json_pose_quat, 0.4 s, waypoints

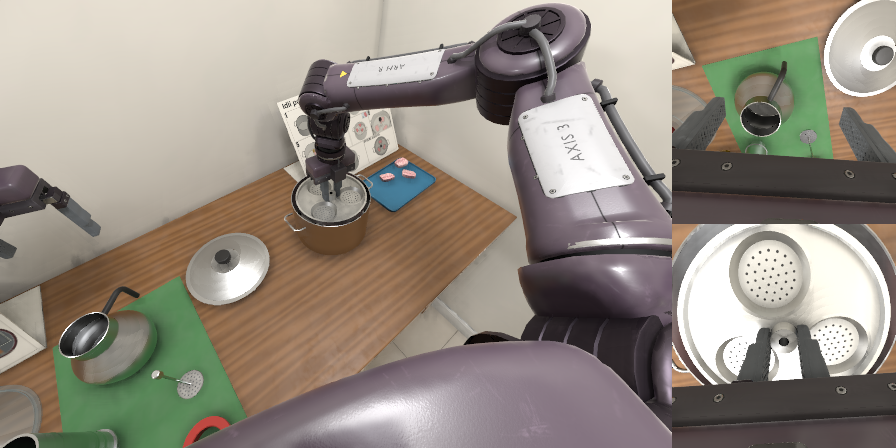R 582 -188 141, 0 0 -100, 19 -98 0, 24. L 516 323 282, 0 0 -100, 0 -100 0, 110. Base. Camera 128 -26 623, 58 -22 -79, -36 -93 0
{"right": {"position": [0.582, -0.188, 0.141], "rotation": [0.000, -0.995, -0.095, 0.002], "gripper": 0.024}, "left": {"position": [0.516, 0.323, 0.282], "rotation": [0.002, 1.000, 0.000, 0.002], "gripper": 0.110}, "base": [0.000, 0.000, 0.000]}

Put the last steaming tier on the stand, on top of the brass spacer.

{"right": {"position": [0.582, -0.188, 0.133], "rotation": [0.000, -0.995, -0.096, 0.002], "gripper": 0.014}}
